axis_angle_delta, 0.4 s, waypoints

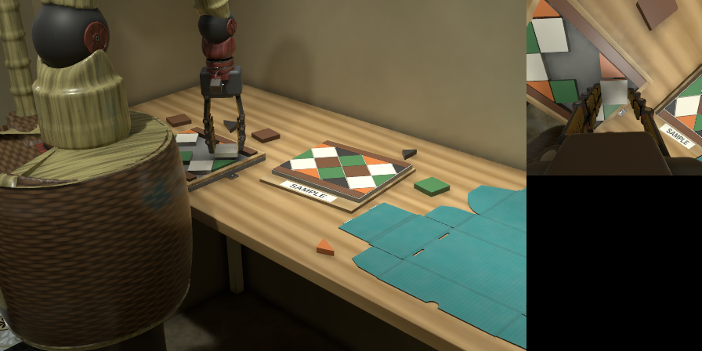R 406 191 57, 0 0 -100, 84 -54 0, 54. Base. Camera -281 -1201 709, 44 79 -43, 86 -51 -5

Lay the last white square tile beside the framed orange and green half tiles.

position: 0.0 0.0 -0.5; gripper: 4.6
base: 0.0 0.0 0.0
